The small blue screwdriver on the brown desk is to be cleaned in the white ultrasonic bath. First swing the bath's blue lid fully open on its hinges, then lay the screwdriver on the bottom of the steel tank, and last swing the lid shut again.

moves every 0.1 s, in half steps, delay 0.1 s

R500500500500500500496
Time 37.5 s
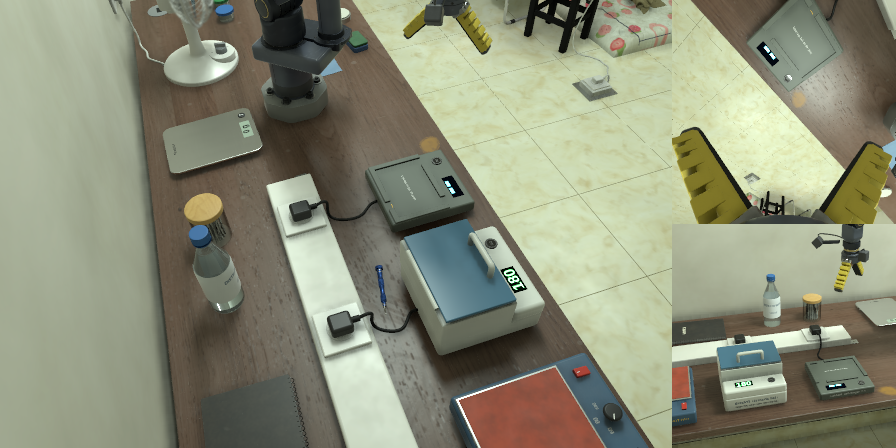C550 R532627451500600501412500548088e500564484

R500506490498496500500
R503514475494492501489
R506526454490484500500
R508538433484478501488
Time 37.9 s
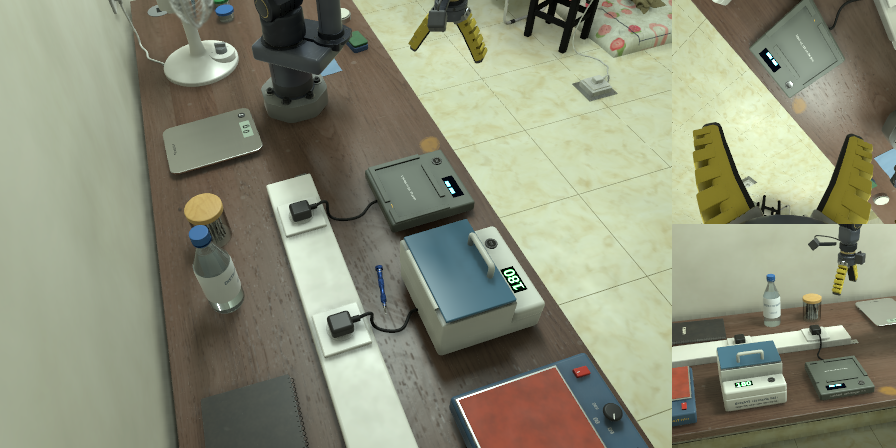C550 R532630447500600498410501544075e501565483

R509546418480472502500
R512548412480470502487
R511554410480470502500
R510552412478470503487
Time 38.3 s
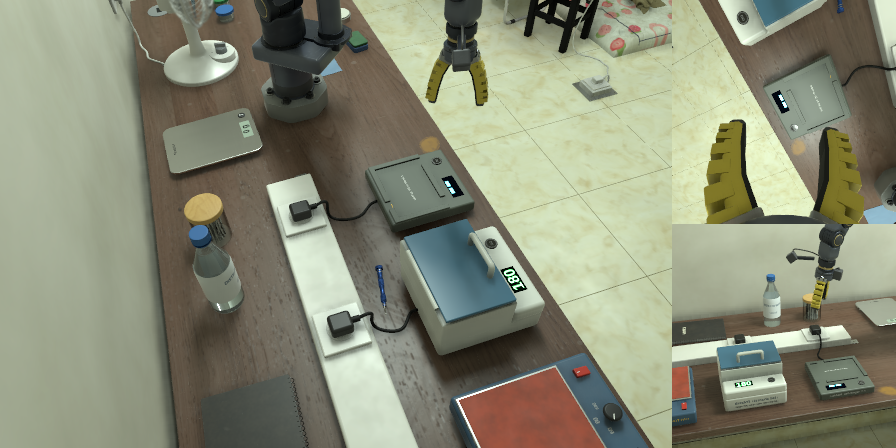C550 R535640429500599484403504524055e505574474

R509552410478468501500
R509552410478468501489
R509556410478470501500
R512552412478470501500
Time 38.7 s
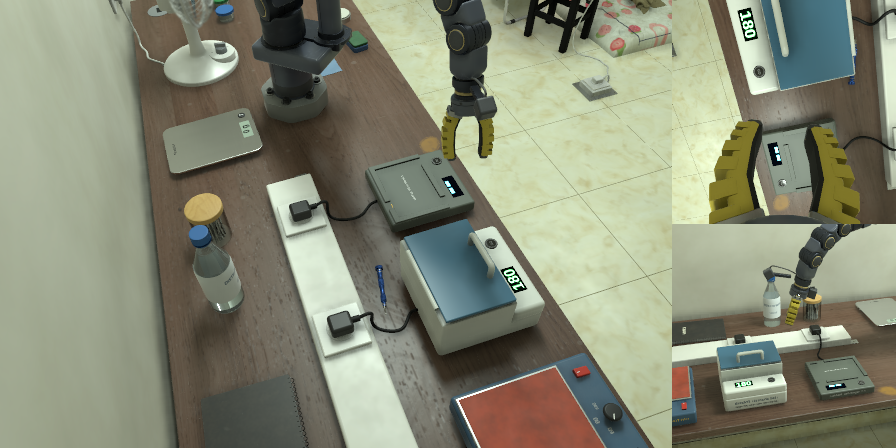C550 R537651409504595469400504500036e508587464

R512554412480470502500
R509554418480470502500
R508544433482476500500
R506534452488482501500
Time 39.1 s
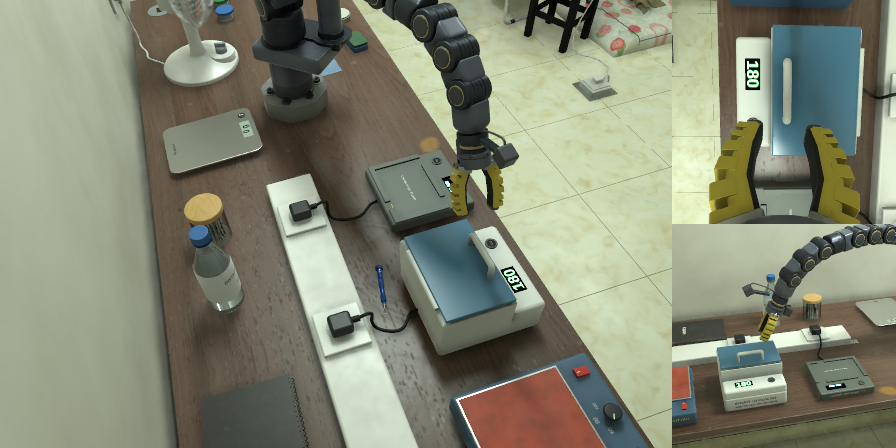C550 R539663391511590457403501478035e508603453

R505522474492490502500
R502508489496496499500
hold
hold
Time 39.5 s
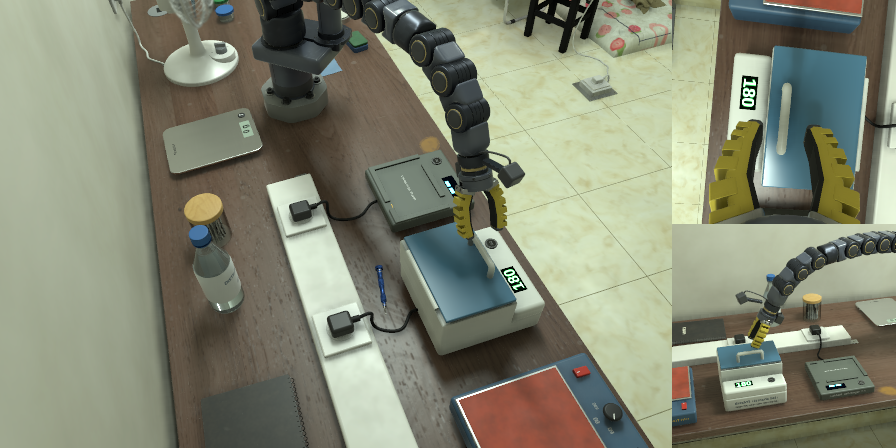C550 R539667386514587454404500471035e508611449

hold
hold
R501514496500500500494
R502528491500500500493
R502538489
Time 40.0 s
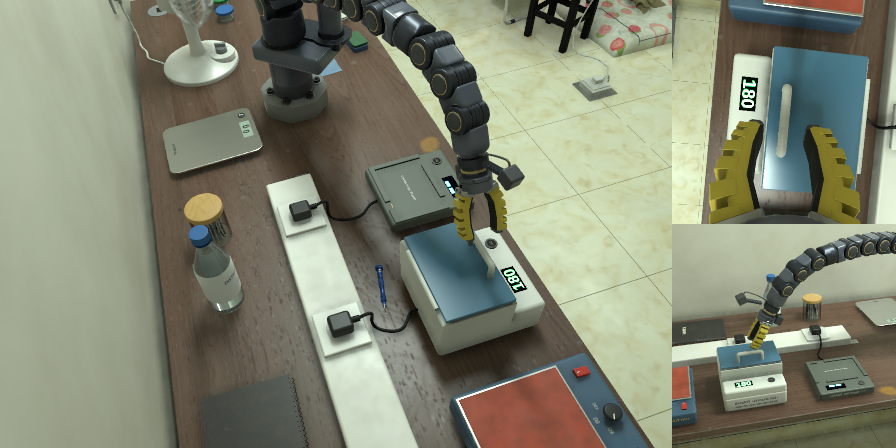C550 R540669385514587453404500471031e508612449

R502542491
R503532493
R501520494
R499512496
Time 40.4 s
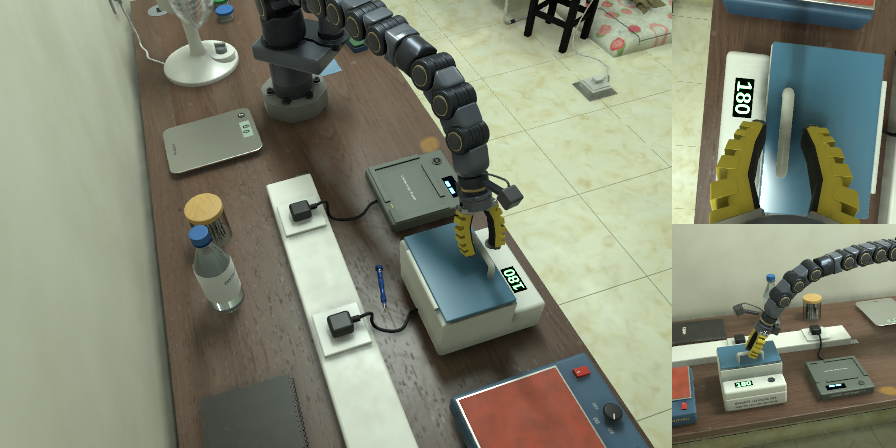C550 R540676383514587453404500471030e508619447

hold
hold
R500500500500500500477
hold
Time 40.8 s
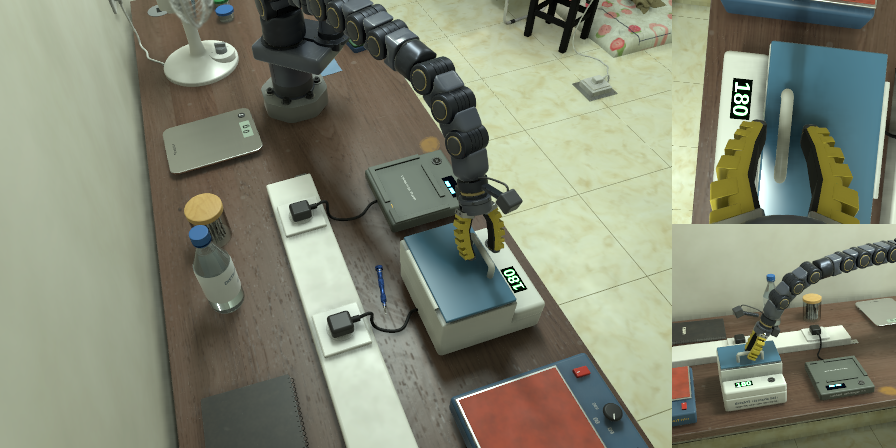C550 R540677383514587453404500471030e508621447

hold
hold
R500500500
hold
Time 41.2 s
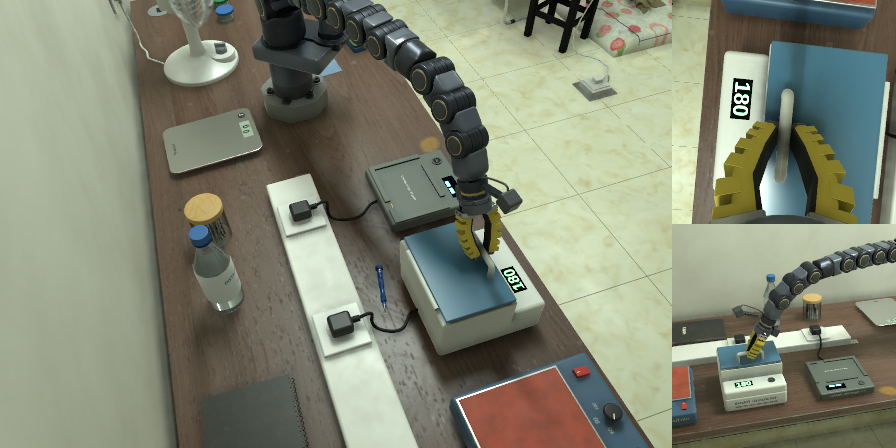C550 R540677383514587453404500471009e508621447

R498492498502500498500
R491480498504500489496
R482464494506500480500
R469452490508500472500
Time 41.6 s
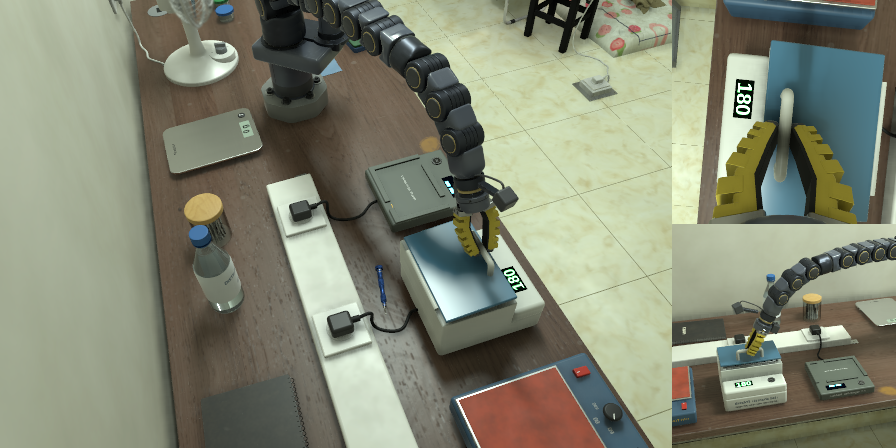C550 R539674383519587455404506471007e506619446

R458448486509500467500
R450454484509500467500
R443462482509502467500
R437468481511502467500
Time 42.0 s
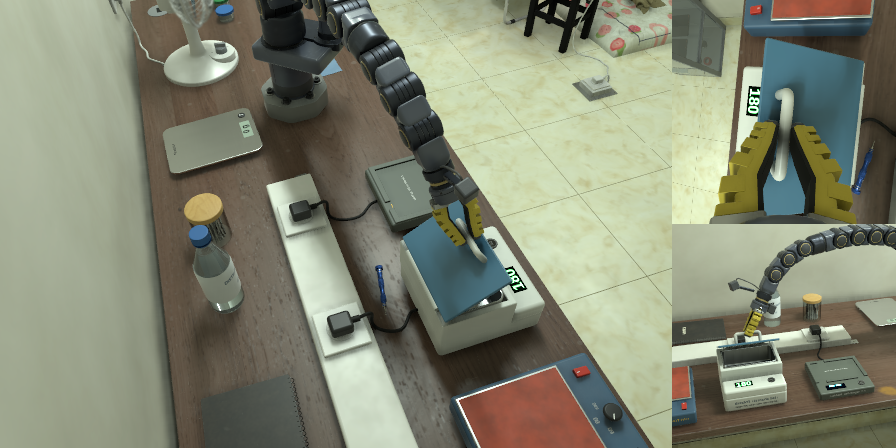C550 R531663381540583461409531472006e493608443

R434480479511500467500
R430488478511500467500e428518479
R430498478511500467500
R435508481509498467500
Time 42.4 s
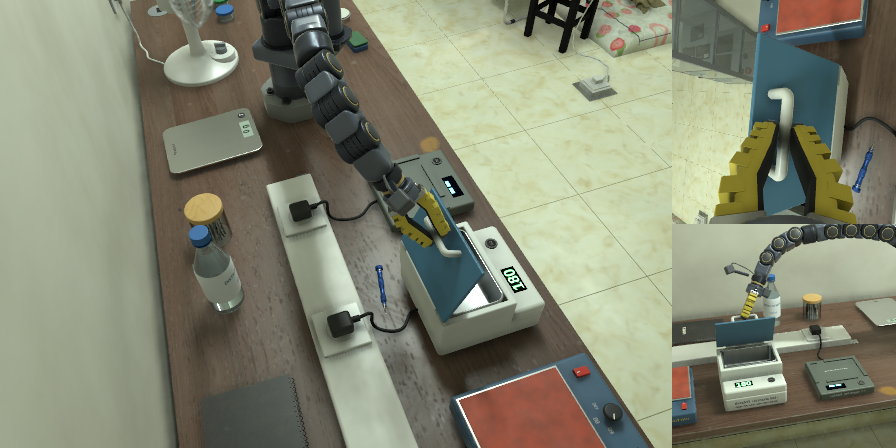C550 R517658376560573467420555477006e477607439

R439516482508500472500
R450520486509500476500
R463520488508500480500
R474518491505498485500
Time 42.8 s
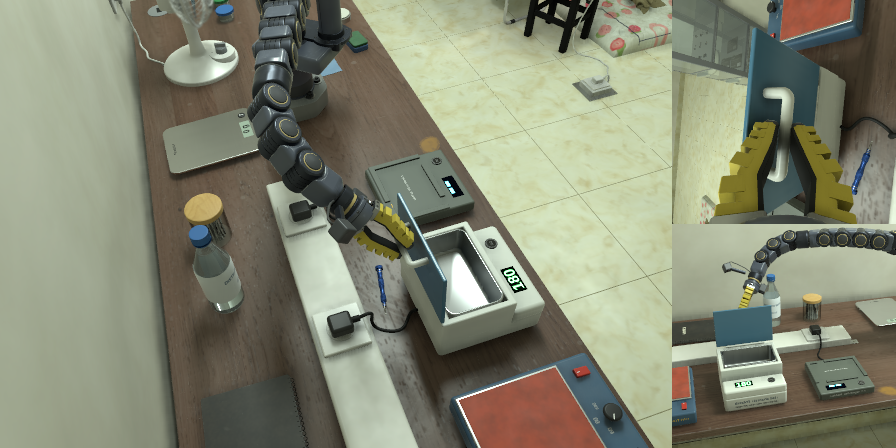C550 R505660373574560471434572481006e464617435

R483514496502498489500
hold
R494508499502502500511
R496508499
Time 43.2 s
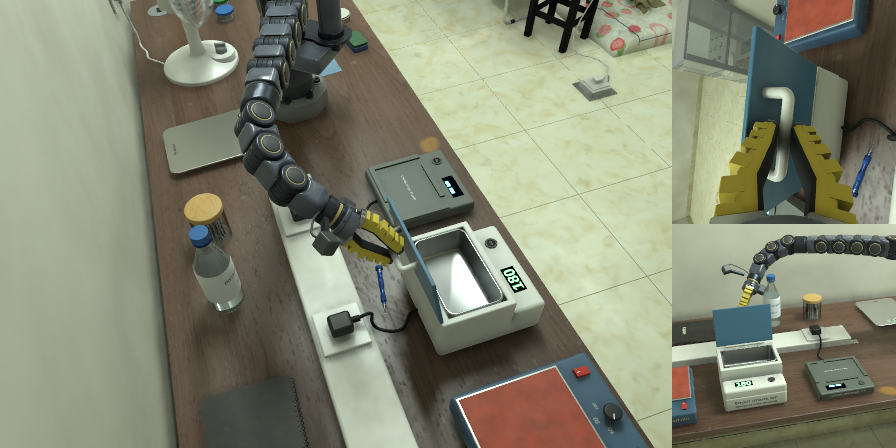C550 R502661372579555473439577481006e460624433

hold
hold
hold
hold
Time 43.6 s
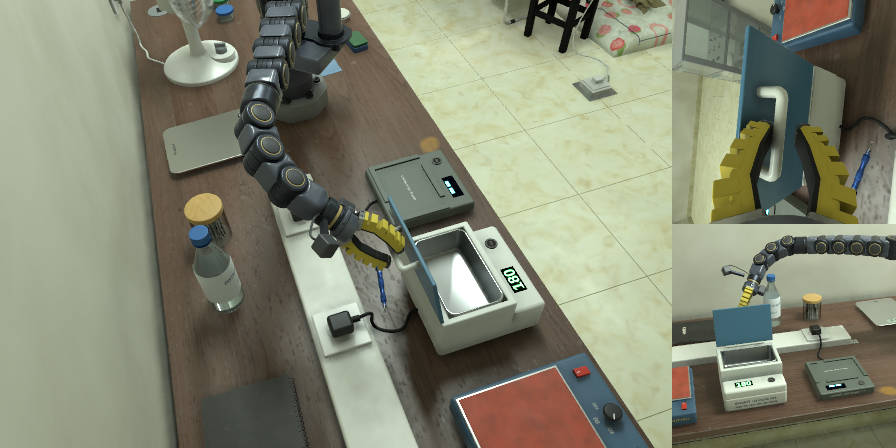C550 R502662372578556472439577482019e460624433

R486488501
R470476504500500502500
R457474519501502512500
R452482541501504524500
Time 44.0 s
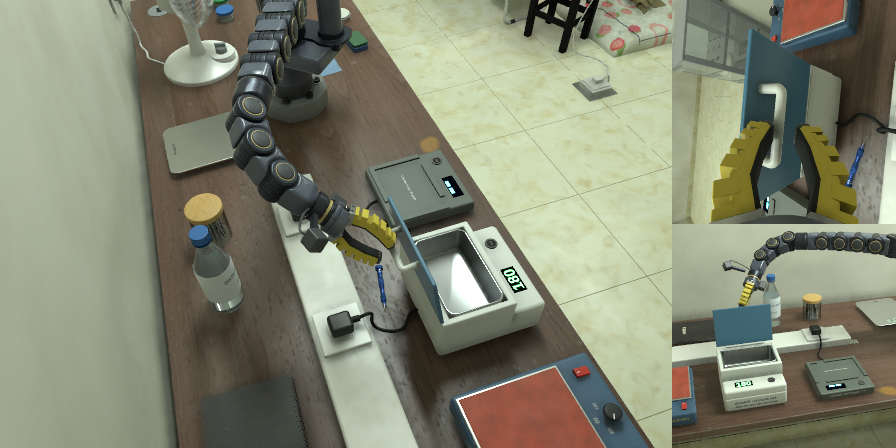C550 R497659373577557472437576482019e458621434

R454500561501504533500e497414552
R460522570501504535503e500438559
R475550567501504535500e500460547
R492566557502504536503
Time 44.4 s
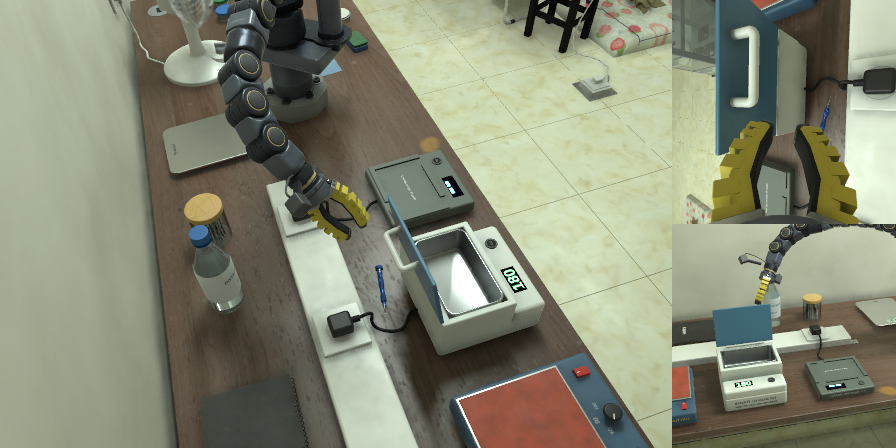C550 R488661386561573470421560485023e456604444

R505576544502504536500
R513582534502506536500
R522584524502506536500
R526584515501506535500
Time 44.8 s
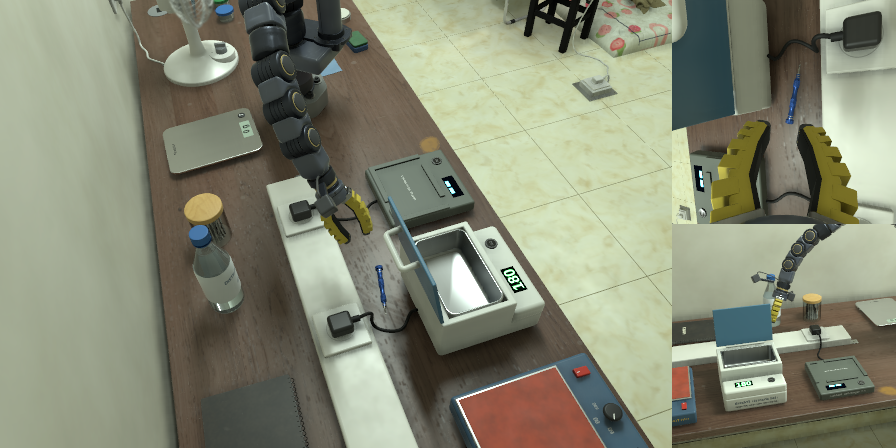C550 R490678395538587469407536489024e460602447

R529584510501506535500
R530576506501506533500
R527560500501504524500
R518542498501504516500
